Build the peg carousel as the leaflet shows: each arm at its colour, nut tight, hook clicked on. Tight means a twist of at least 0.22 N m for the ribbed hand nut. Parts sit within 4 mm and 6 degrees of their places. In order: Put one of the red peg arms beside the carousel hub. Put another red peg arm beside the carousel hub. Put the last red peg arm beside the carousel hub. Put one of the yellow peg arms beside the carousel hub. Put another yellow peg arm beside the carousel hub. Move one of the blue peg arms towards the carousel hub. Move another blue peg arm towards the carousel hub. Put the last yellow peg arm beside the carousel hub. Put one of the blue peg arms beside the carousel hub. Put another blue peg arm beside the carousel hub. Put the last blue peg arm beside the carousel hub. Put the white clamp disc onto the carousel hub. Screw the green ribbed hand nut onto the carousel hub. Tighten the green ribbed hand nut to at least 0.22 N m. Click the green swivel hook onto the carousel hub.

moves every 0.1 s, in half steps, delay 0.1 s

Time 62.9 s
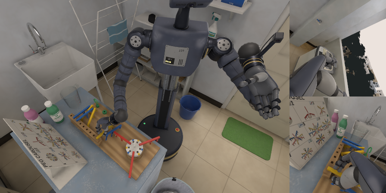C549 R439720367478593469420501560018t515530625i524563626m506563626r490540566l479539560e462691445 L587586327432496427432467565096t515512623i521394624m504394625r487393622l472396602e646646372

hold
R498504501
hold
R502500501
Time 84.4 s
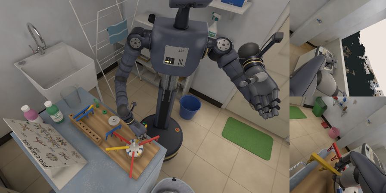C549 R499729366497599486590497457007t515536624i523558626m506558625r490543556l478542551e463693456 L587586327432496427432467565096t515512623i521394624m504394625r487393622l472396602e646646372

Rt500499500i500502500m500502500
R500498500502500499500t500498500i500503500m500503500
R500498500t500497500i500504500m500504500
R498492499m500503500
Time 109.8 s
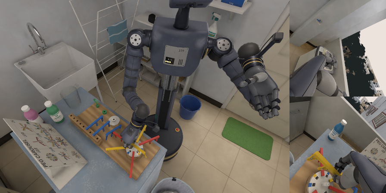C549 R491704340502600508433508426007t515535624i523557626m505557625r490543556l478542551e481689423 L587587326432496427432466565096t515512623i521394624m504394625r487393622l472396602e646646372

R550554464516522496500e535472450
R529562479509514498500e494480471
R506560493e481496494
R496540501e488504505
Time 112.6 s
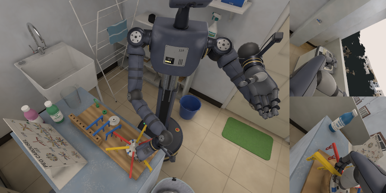C549 R502725333480595525419498442007t514535624i523556625m505557625r490543556l478542551e491679405 L587586327432496427432467565096t515512623i521394624m504394625r487393622l472396602e646646372

R501508498
R500514500e497496495
R500516500e493494494
R498514499e493496494
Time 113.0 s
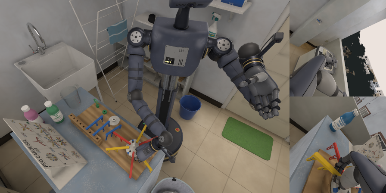C549 R502727333480595525419498442007t514535624i523556625m505557625r490543556l478542551e490678404 L587586326432496427432466565096t515512623i521394624m504394625r487393622l472396602e646646372

Re497498497
R500502500
hold
hold
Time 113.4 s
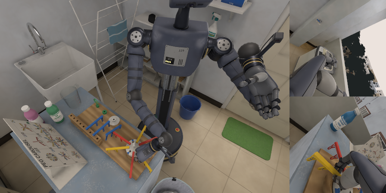C549 R502729332480595525419498442007t514535624i523556625m505557625r490543556l478542551e490678404 L587586326432496427432466565096t515512623i521394624m504394625r487393622l472396602e646646372

Rt502516495i498491497m500493497
R500500500498502499500t501505499i499497499m500497499e491496495
R500498500t500499500i500501500m500501500e487494494
R500498500498500499500t500498500i500502500m500502500e488496497
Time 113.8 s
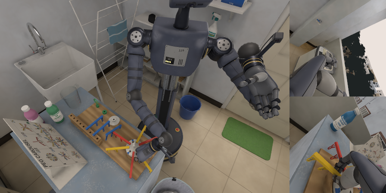C549 R502729332480595524418498442008t514534624i523557625m505557625r490543556l478542551e489677404 L587586327432496427432467565096t515512623i521394624m504394625r487393622l472396602e646646372

R500498500t500497500i500503500m500503500e492498500
R498492499t500497500i500504500m500504500
R499472502i500504500m500504500r500500501l500500501
R498448501498500499500i501504500r500498504
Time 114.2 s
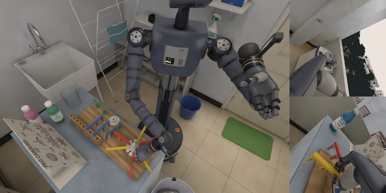C549 R502727333480595524418498442016t514530624i523561625m505561625r490543556l478542551e487677403 L587586326432496427432467565096t515512623i521394624m504394625r487393622l472396602e646646372

R490426507494504498500t501500500m501502500r500499503l501498505
R477416514491510495500t501500500r500498506l500499503
R461436526484516491500l501497504e474524534
R445462538478520490500r500500504l501498503e488548563
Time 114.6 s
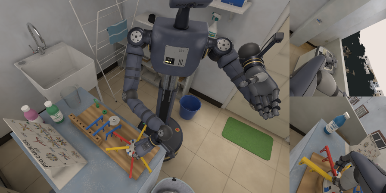C549 R499712334484597519416497446019t515530624i524564625m506564625r490541561l478540555e481678406 L587587326432496427432466565096t515512623i521394624m504394625r487393622l472396602e646646372

R435482546476524491500r500500502e482550572
R433488545473528492500r500500502
R435496544473528492500r500500502l500501501
R435500544473528494500
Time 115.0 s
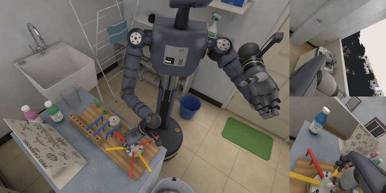C549 R486707343493600501407494463019t515530624i524564625m506564625r490540565l479538558e475687421 L587586327432496427432467565096t515512623i521394624m504394625r487393622l472396602e646646372

R435502544474528497500l500501501
R435502546476528497500l500500501e480522569
R432506547478530498500
R432508549477532500500
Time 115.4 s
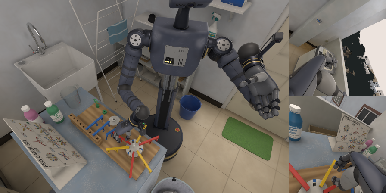C549 R474708350495599485402493482019t515530624i524564625m506564625r490541566l479539559e471691432 L587586326432496427432467565096t515512623i521394624m504394625r487393622l472396602e646646372

R429510550479532502500
R425512551482534503500
R421514550489536501500
R419514552494536498500e526514539
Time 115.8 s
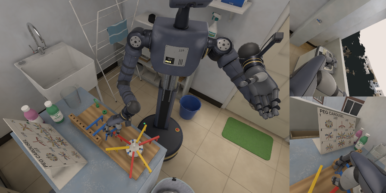C549 R459710361490595472401492507019t515530624i524564625m506564625r490541566l479539559e468693446 L587586327432496427432467565096t515512623i521394624m504394625r487393622l472396602e646646372

R416516553499536496500e552520529
R418520555502538494500e534512520
R416522555499538496500
R413524556495538496500
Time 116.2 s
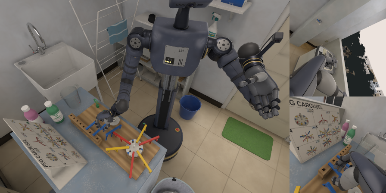C549 R438714374485595473407496537019t515530624i524564625m506564625r490541566l479539559e474696454 L588586326432496427432466565096t515512623i521394624m504394625r487393622l472396602e646646372

R416526553490536499500
R428526548487532502500
R453522534489522503500
R476520518495512503500
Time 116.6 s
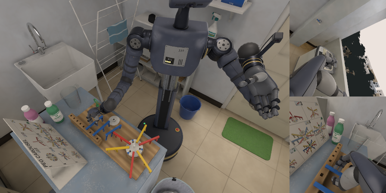C549 R423718383479593471418500557019t515530624i524564625m506564625r490541566l479539559e474696458 L587586327432496427432467565096t515512623i521394624m504394625r487393622l472396602e646646372

R490522505e497500510
R498528501
R500530500
R500526500
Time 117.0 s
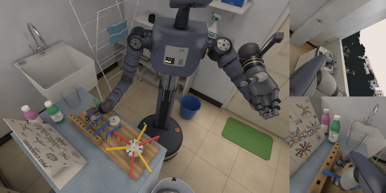C549 R419724386477592470421500562019t515530624i524564625m506564625r490541566l479539559e474696460 L587587326432496427432466565096t515512623i521394624m504394625r487393622l472396602e646646372

R500520500
R502516501
R502510501
hold
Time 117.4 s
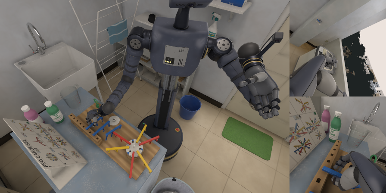C549 R419728386477593470421500562019t515530624i524564625m506564625r490541566l479539559e475697461 L587586327432496427432467565096t515512623i521394624m504394625r487393622l472396602e646646372

hold
R500498500498500501500t500503500i500496500m500496500
R499498498t500504500i500495500
Ri500495500m500496500
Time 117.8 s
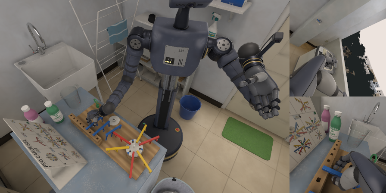C549 R419729386476592469421500562016t515531624i524562625m506562625r490541566l479539559e475697461 L587586326432496427432467565096t515512623i521394624m504394625r487393622l472396602e646646372

R501498498499498502500t500503500i500495500m500496500
Rt500503500i500495500m500496500
Rt500499500i500499500m500495500
R498494499503500497500t500504499i499497499m500499499
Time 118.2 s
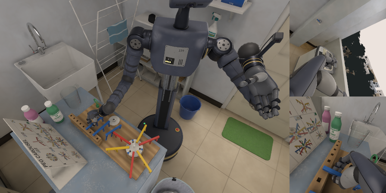C549 R419728386475592469421500561010t515533624i524558626m506558625r490541566l479539559e475697461 L587586327432496427432467565096t515512623i521394624m504394625r487393622l472396602e646646372

R498486499508500494500t501513496i498493497m500496497r500500498l500501498
R500472500508500494500t502522492i498489496m499493496r500500497l501500497
R502456499t502522491i498489495m499491495l501500497
R511436497501496498500i498488496m499490496r500500497l501501497e484496489
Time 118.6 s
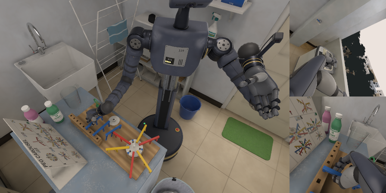C549 R419724386479594473421500561007t515535624i524557626m506557625r490541564l479539557e474696459 L587587326432496427432467565096t515512623i521394624m504394625r487393622l472396602e646646372

R527424493502490501500m500490495r500500497l500500498e489496488
R558440486504480501500t503520492l500500498e510502488
R587466473506470500500i498488495r500500497l500500498
R603486469507464504500
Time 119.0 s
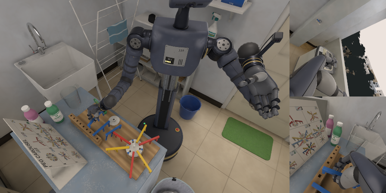C549 R428711383482594472415499552007t515536623i524557626m507558625r491540561l479539554e473696457 L587586327432496427432467565096t515512623i521394624m504394625r487393622l472396602e646646372

R605496468504464507500r499501497l500501498
R603504469503464503500e520504510
R598508472504462499500e513502506
R589510473506462493500t503521492r500501498l500501499e515502500
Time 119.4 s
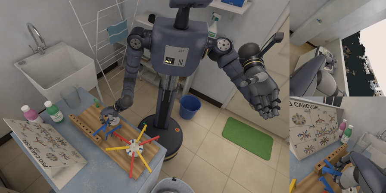C549 R451710376486595472404494527007t515535623i525556625m507557625r490541557l479540552e478697458 L587586326432496427432466565096t515512623i521394624m504394625r487393622l472396602e646646372

R582512474508464488500e517502492
R577512472509466484500e515502485
R572514473511468482500e512502481
R569516476515468484500
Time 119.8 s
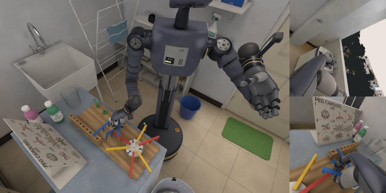C549 R469713370502597476400502501007t515535624i525556625m507558625r490542556l478541551e482698456 L587586327432496427432467565096t515512623i521394624m504394625r487393622l472396602e646646372

R567518478517470484500
R560522480516472486500
R549524481513476489500
R529516487508486494500
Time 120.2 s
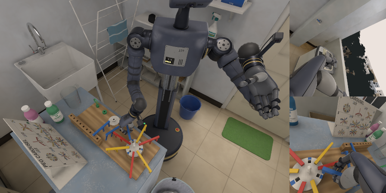C549 R484718366517598491403514479007t515535624i525556625m507558625r490542556l478541551e486698449 L587586326432496427432466565096t515512623i521394624m504394625r487393622l472396602e646646372

hold
Rt504521493m499489495r500501500
R499500502
R499500502
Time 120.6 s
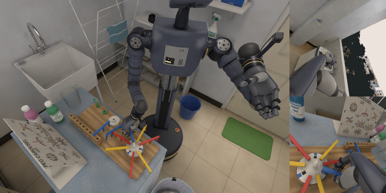C549 R485719365518598493404516477007t515535624i525556625m507557625r490542556l478541551e486698448 L587586326432496427432467565096t515512623i521394624m504394625r487393622l472396602e646646372

hold
R500504500501504498500
R498512499502512494500t504521491
R498514499502514494500
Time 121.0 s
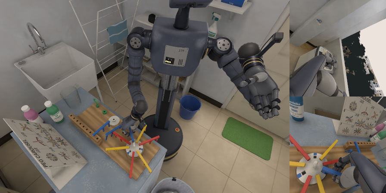C549 R486720365519598492404517479007t515535624i525556625m507557625r490543556l478541551e486698448 L587586326432496427432467565096t515512623i521394624m504394625r487393622l472396602e646646372

R498510499501508498500
R496504499
R492502498
R495500496499498504500
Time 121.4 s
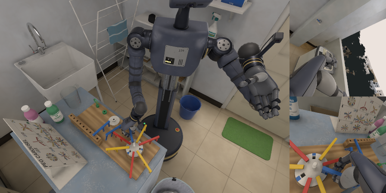C549 R485722365520598492403519484007t515535624i525556625m507557625r490543556l478541551e488698448 L587586326432496427432466565096t515512623i521394624m504394625r487393622l472396602e646646372

R503498497497498512500
R508500502489496518500e489502518
R508506509478496519500e485504546
R506510514469498514500e476502562
